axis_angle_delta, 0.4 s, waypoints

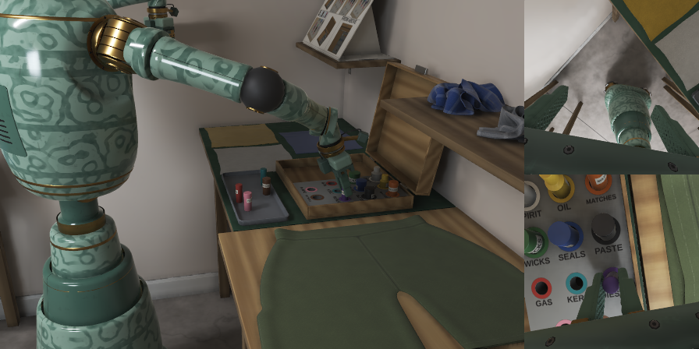R 504 -513 62, 30 -17 -94, -50 -87 0, 18. L 492 269 339, 0 0 -100, 0 -100 0, 110. Base. Camera -556 -1243 630, 66 65 -38, 70 -72 -1

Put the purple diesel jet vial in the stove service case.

right position: 0.0 -0.1 -0.9; gripper: 1.7
left position: 0.0 0.0 0.0
base: 0.0 0.0 0.0
